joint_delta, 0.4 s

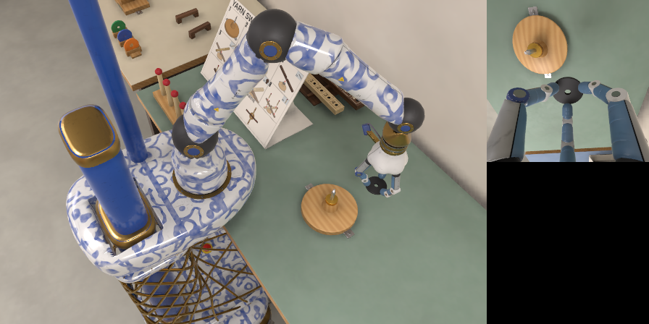R joints 32 25 -10 101 5 54 -8, 414 -290 170, 0 0 -100, 81 -59 0, 37, tips 0 -25 146, 23 14 146, -24 13 146. Torso joints 586. Base. Camera -178 -639 1103, 29 51 -81, 85 -52 -2

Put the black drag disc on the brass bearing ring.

R478387493650481467520486t500508497i490494496m511494496 B500500500
